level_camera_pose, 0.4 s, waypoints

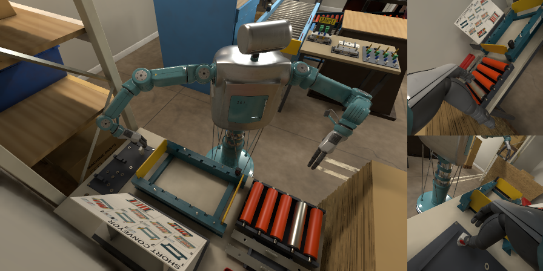R -344 848 667, 6 98 20, 96 -1 -28, 35, tips 15 22 124, 21 72 125, 4 73 125. L 500 695 478, 0 100 0, 69 0 72, 96, tips 15 12 123, 21 -106 124, 4 -106 125. Base. Camera 941, 1 76 65, 100 -1 0
R414712417506598520596499472035t500500500i500500500m500500500 L625674369500600500569500572096t500500500i500500500m500500500 B500500500

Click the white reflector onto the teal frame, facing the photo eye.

R413716417506598520596500472035t500499500m500499500
